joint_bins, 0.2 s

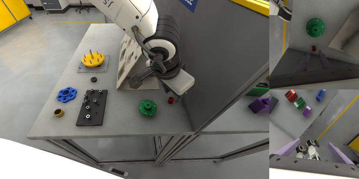R joints 154 69 -115 113 -55 114 -93, 310 -340 230, 0 0 -100, -64 -77 0, 128. L joints 142 3 -133 113 -65 27 47, 433 -46 56, 32 -29 -90, 67 74 0, 40. Torso joints 241. Base. Head 15 49. Camera 145 21 387, 63 17 -76, 27 -96 0

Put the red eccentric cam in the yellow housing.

128 128 128 128 128 128 128 255 126 125 125 127 125 124 131 80 128 128 128 128 128 128
